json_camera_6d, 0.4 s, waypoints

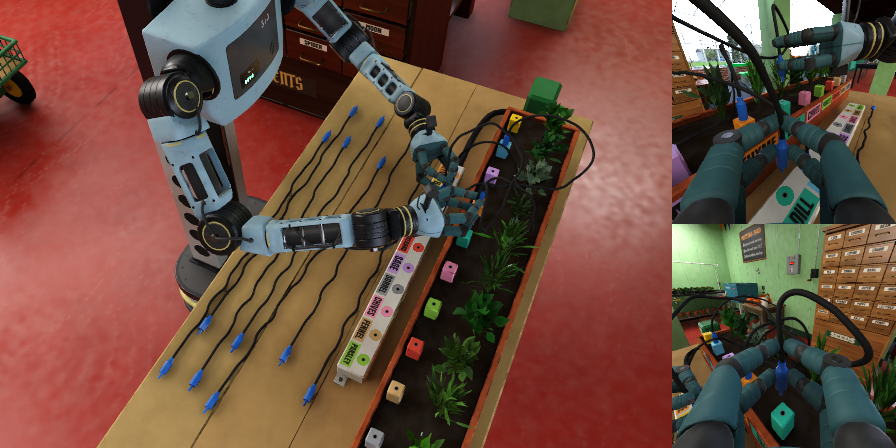R 272 -34 1245, 94 -19 28, 32 76 -57, 1, tips 18 -11 132, 19 7 131, -19 9 130, -19 -15 130. L 238 -93 1391, 24 84 -49, -97 21 -12, 0, tips 18 2 130, 19 -10 131, -19 -14 131, -19 10 131. Base. Camera 1202, 0 -59 -81
{"right": {"position": [0.272, -0.034, 1.245], "rotation": [0.105, -0.622, -0.776, 0.322, 0.760, -0.565], "gripper": 0.001, "thumb": [0.018, -0.011, 0.132], "index": [0.019, 0.007, 0.131], "middle": [-0.019, 0.009, 0.130], "ring": [-0.019, -0.015, 0.130]}, "left": {"position": [0.238, -0.093, 1.391], "rotation": [0.001, -0.502, -0.865, -0.970, 0.211, -0.123], "gripper": 0.000, "thumb": [0.018, 0.002, 0.130], "index": [0.019, -0.010, 0.131], "middle": [-0.019, -0.014, 0.131], "ring": [-0.019, 0.010, 0.131]}, "base": [0.000, 0.000, 0.000]}

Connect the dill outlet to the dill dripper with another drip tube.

{"right": {"position": [0.268, -0.018, 1.266], "rotation": [-0.010, -0.611, -0.792, 0.325, 0.747, -0.580], "gripper": 0.000, "thumb": [0.018, 0.008, 0.123], "index": [0.019, -0.014, 0.120], "middle": [-0.019, -0.008, 0.121], "ring": [-0.019, 0.002, 0.122]}, "left": {"position": [0.233, -0.075, 1.421], "rotation": [-0.052, -0.584, -0.810, -0.944, 0.293, -0.151], "gripper": 0.000, "thumb": [0.018, -0.011, 0.123], "index": [0.019, 0.011, 0.120], "middle": [-0.019, 0.007, 0.122], "ring": [-0.019, -0.008, 0.121]}, "base": [0.000, 0.000, 0.000]}
